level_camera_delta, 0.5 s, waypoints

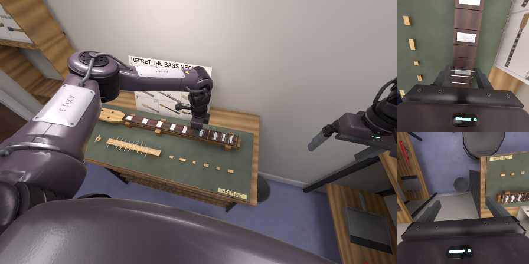R 379 373 199, 0 100 0, -96 0 27, 110. L 2 595 433, 0 100 0, 25 0 97, 59. Base. Head 16 54. Camera 677, 0 82 58, 100 0 0

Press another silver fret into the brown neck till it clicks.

L499500500500500500490 B500500500
